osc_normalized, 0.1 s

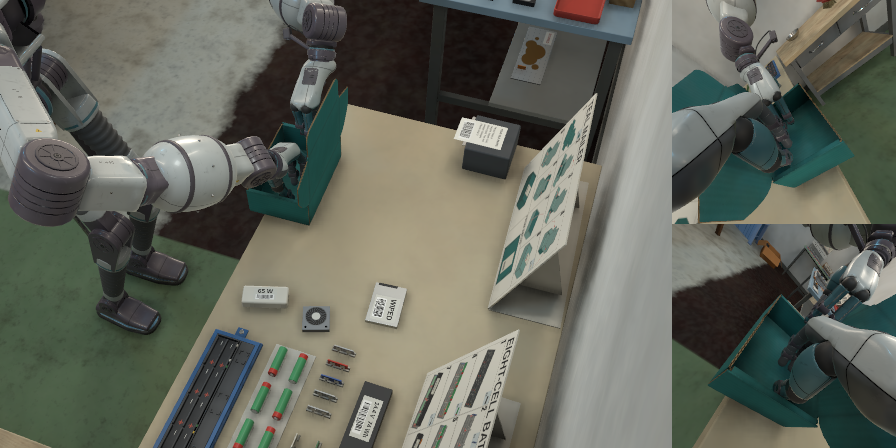R 646 -65 870, 22 6 -97, -2 100 6, 27, tips 22 33 153, 30 81 155, 6 81 155. L 644 72 928, 14 -8 -99, -2 100 -9, 4, tips 22 -45 153, 30 -69 155, 6 -70 155. Base. Camera 1212 -1196 2352, -23 57 -79, 94 34 -3

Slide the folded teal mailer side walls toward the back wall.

[0.017, -0.018, 0.016, -0.001, -0.022, 0.005, 0.55, 0.000, 0.000, 0.000, 0.000, 0.000, 0.000, 0.000, 0.000, 0.000, 0.025, -0.021, -0.051, 0.004, -0.040, -0.006, 1.00, 0.000, -0.014, 0.000, 0.000, 0.000, 0.000, 0.000, 0.012, 0.000, 0.000, 0.000, 0.000]
